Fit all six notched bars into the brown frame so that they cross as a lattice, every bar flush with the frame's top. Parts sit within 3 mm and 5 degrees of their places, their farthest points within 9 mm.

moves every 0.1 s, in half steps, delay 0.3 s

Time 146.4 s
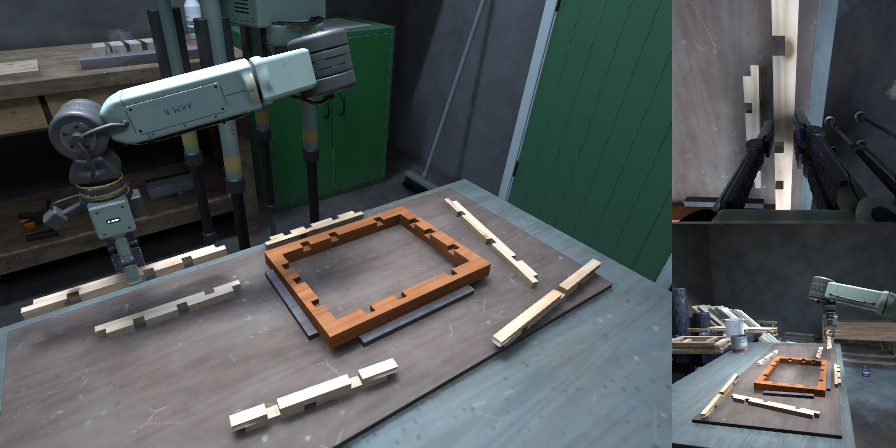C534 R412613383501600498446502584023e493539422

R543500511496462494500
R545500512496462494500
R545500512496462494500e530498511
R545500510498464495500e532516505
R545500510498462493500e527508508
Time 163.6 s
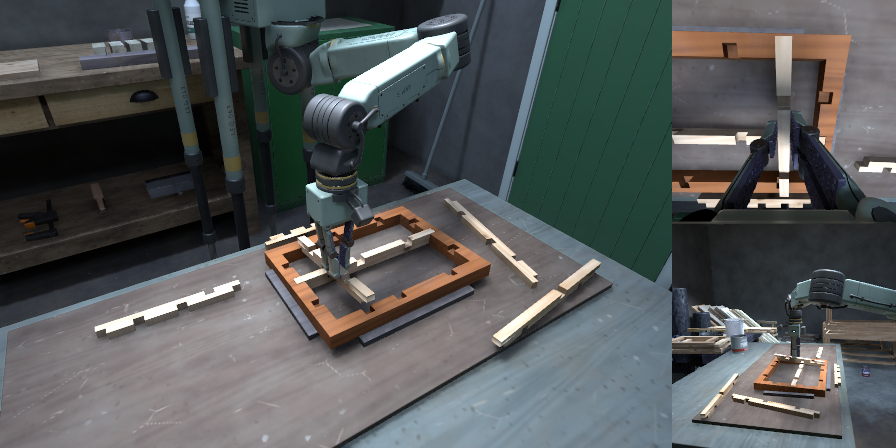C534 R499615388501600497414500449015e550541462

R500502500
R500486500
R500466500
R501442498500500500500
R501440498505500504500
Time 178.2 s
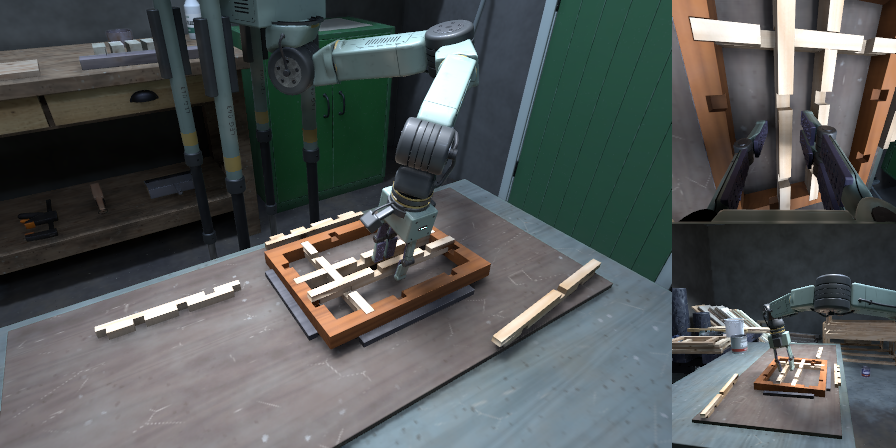C534 R523620396492599514450484585042e556545471

hold
hold
hold
R500500500500500500460
R500500500500500500460
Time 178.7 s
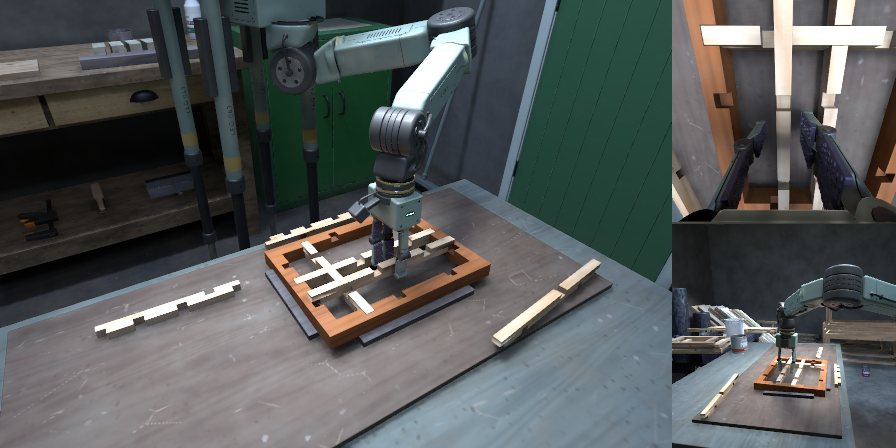C534 R523621396503600496450505586042e558540479

R500500500500500500460
R500500500500500500462
hold
hold
hold
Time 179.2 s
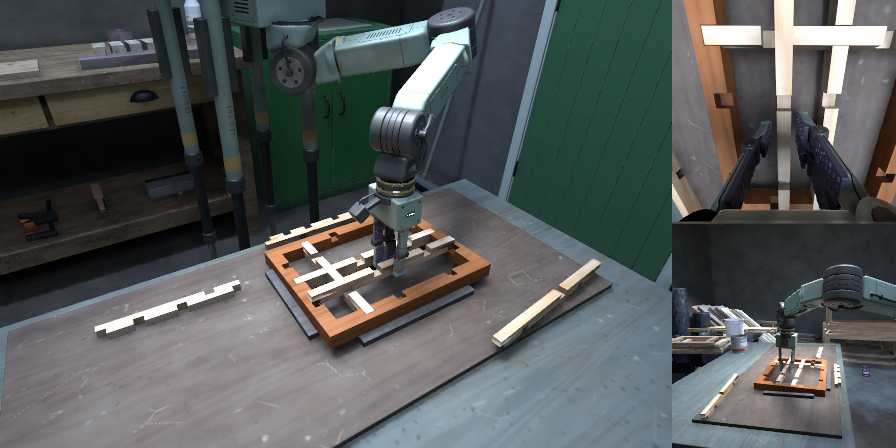C534 R523621396503600496450505586026e558540479

hold
hold
hold
hold
hold
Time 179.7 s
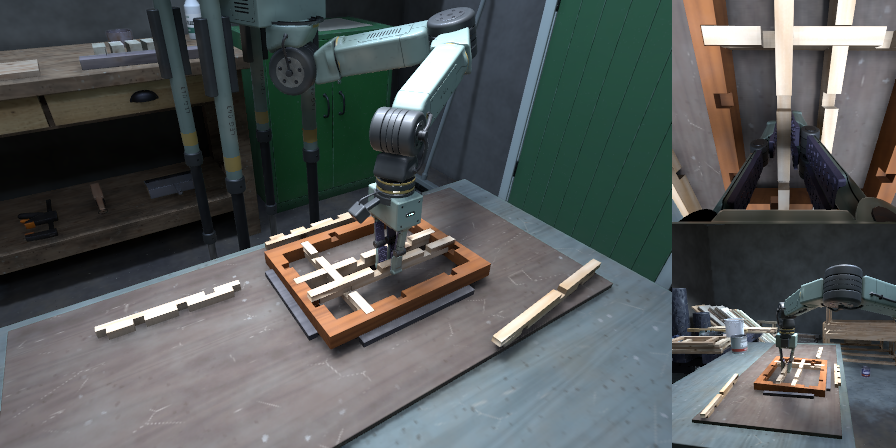C534 R523621396503600496450505586015e558540479

R504498495
R508498490
R509500488
R507502488
R505502491
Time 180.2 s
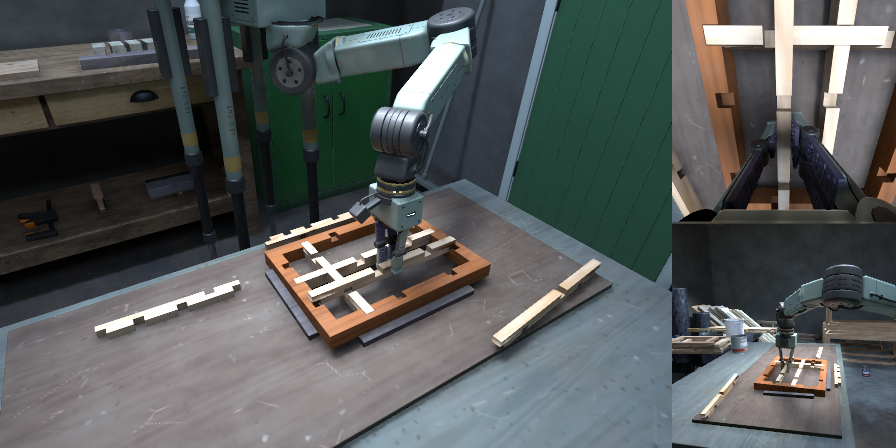C534 R524621396503600496450505586015e558540479

R503504492
R501504496
R501502496
R502502501
R500506500
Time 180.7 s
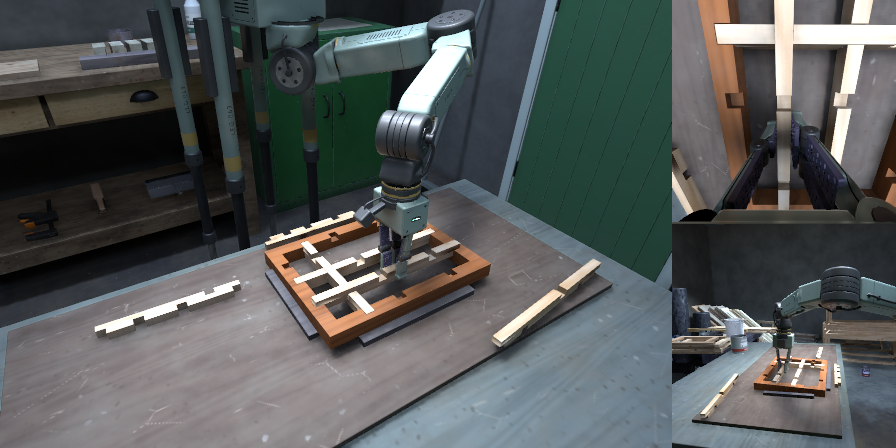C534 R525622393503600496450505586015e557541477

R499512502
R500514500
R500510500
hold
hold
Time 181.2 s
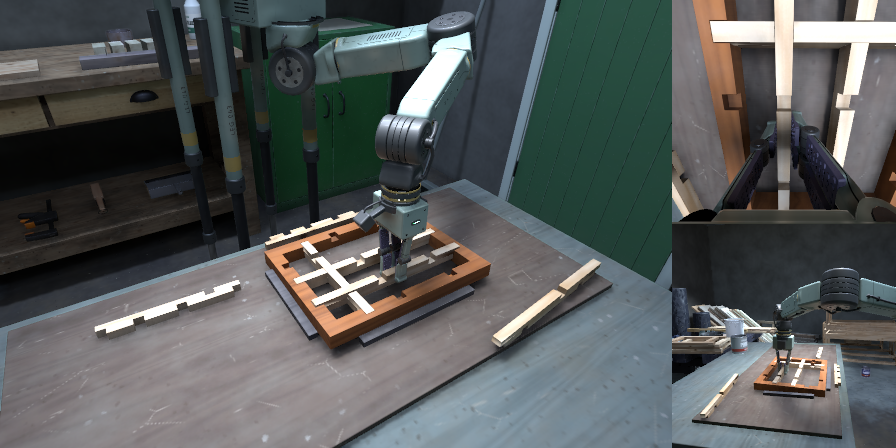C534 R525624393503600496450505586015e558542477

R500502500500500500511
hold
hold
hold
R500488500500500500506
R500466500
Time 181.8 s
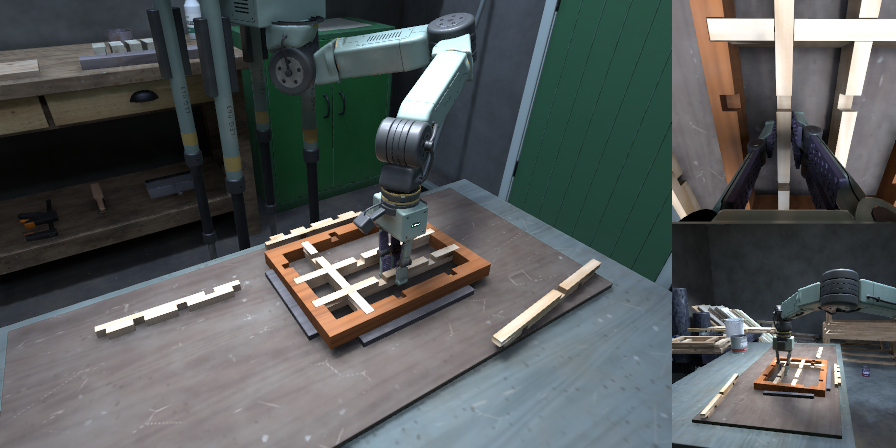C534 R525624393503600496450505586023e558542477

R490444498
R470430495
R442442490502502501500
R416468485
R397490480
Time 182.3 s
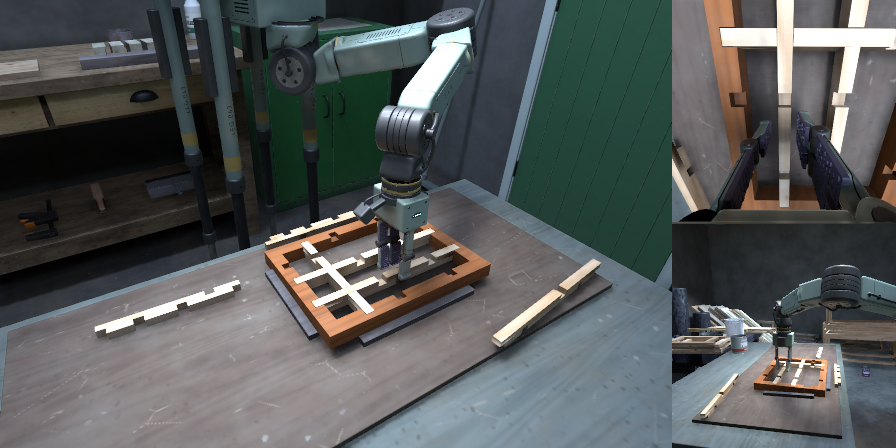C534 R524618393503600496450505586032e557539478

R393500478502500501500
R395500479
R392500480
R394500481501502503500
R394502481
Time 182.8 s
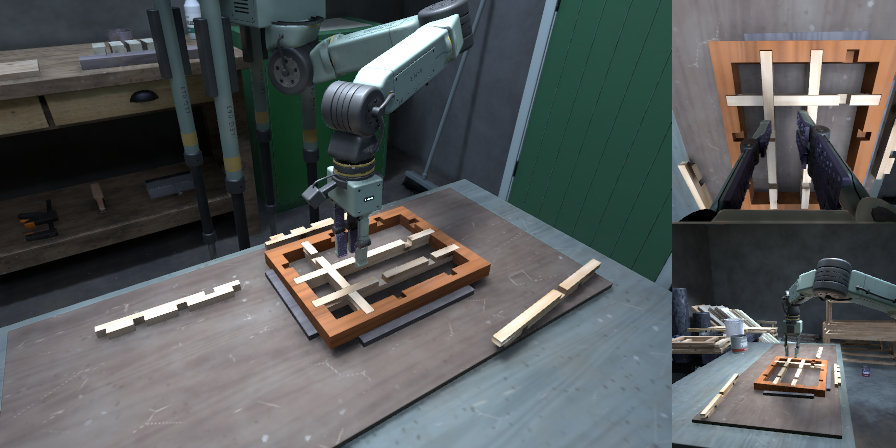C534 R503610389502600497451504587032e550534466

R393502478
R397500480
R392498480
R390500480501502503500
R393500478
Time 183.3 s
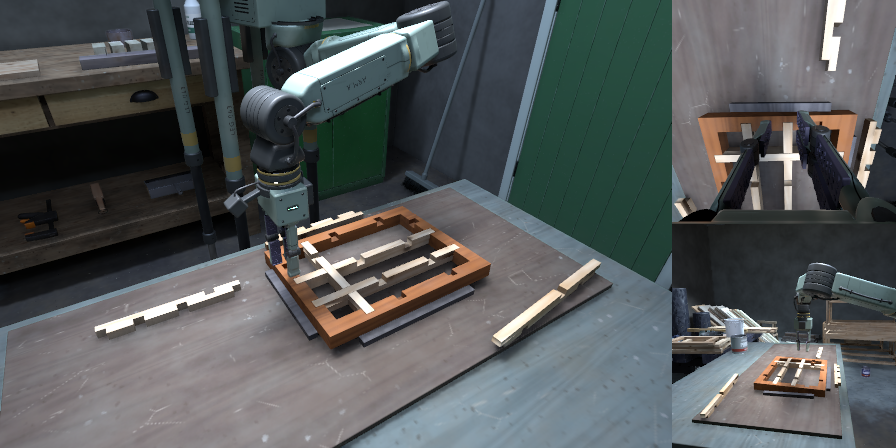C534 R475610384502600498451502587032e537534448

R393500478
R394504481500500500500
R398512482
R411524483
R426538486499502502500
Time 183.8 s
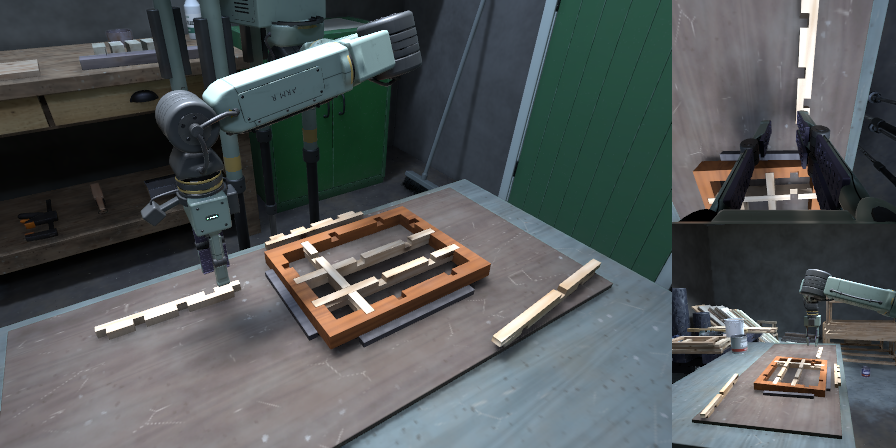C534 R447610378501600499452501588032e518536432

R450546491
R469544493499500502500
R482532496
R494516498
hold
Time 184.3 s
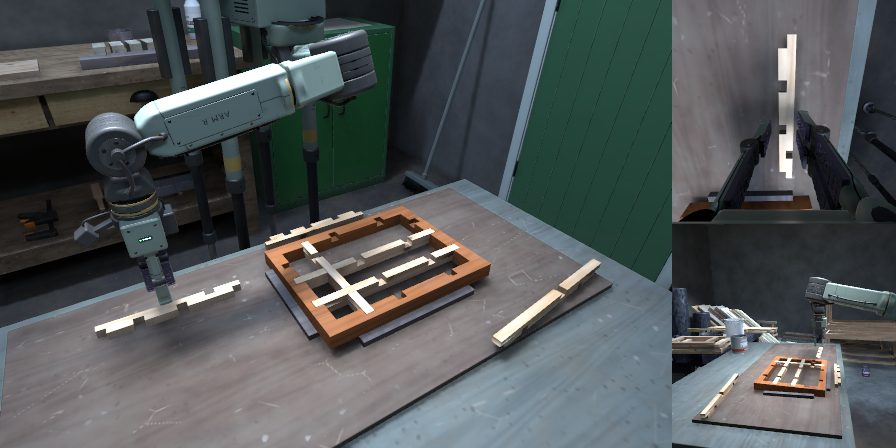C534 R425617375501600500453500588032e500542423

hold
hold
R500512500
R500524500
R499528502
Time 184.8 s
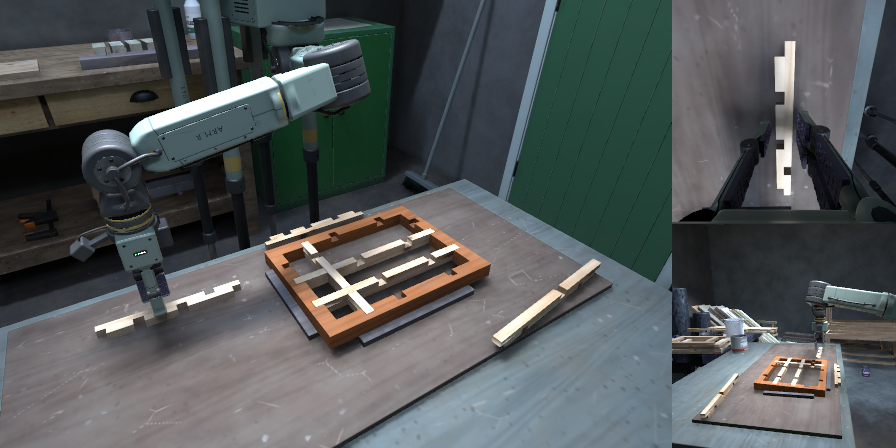C534 R423622374500600500452500588032e498545422

R499520502502500501468
R500514500
R500508500
R500504500
hold
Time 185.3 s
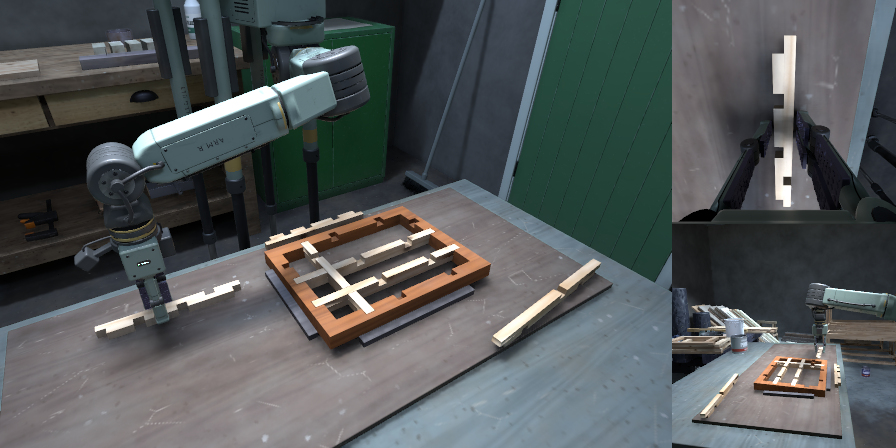C534 R423627374500600500452500588030e498547421

hold
hold
hold
R500480500
R502458501
